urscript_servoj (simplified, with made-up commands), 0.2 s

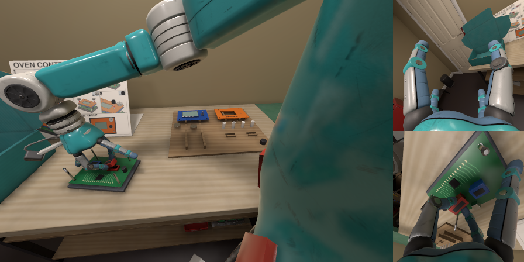R joints 65 19 -72 59 74 -89 110, 478 -129 48, -20 -14 -97, 52 -86 2, 14, tips 0 -13 123, 94 0 111, 0 15 122, -95 0 109. L joints -61 73 38 143 -62 -10 -123, 344 406 368, 95 -31 -7, -29 -94 17, 126, tips 0 73 123, 73 0 123, 0 -73 123, -73 0 123. Torso joints 484. Base. Head -55 36. Camera 126 -72 343, 46 -66 -59, -82 -57 0
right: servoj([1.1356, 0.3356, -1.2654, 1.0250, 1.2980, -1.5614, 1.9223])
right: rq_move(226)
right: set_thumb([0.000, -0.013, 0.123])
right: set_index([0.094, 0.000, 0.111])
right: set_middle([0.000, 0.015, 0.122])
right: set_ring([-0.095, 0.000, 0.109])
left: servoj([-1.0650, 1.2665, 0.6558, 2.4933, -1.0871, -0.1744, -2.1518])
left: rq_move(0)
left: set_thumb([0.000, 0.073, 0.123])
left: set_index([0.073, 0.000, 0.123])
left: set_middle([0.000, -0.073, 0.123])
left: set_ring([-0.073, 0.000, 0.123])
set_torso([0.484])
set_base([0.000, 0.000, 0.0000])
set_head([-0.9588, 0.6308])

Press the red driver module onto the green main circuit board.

right: rq_move(255)
right: set_thumb([0.000, 0.019, 0.094])
right: set_index([0.089, 0.000, 0.115])
right: set_middle([0.000, -0.027, 0.078])
right: set_ring([-0.091, 0.000, 0.113])
set_base([0.000, 0.000, 0.0001])
